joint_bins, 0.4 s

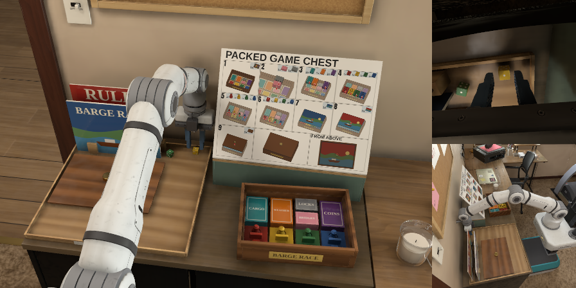R joints 4 59 61 0 64 -1, 744 -44 41, -8 0 -100, -4 -100 0, 30. Torso joints 438. Base. Camera -395 -282 1007, 76 12 -64, 15 -99 0

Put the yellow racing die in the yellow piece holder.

128 130 128 128 126 128 69 128 128 128 128
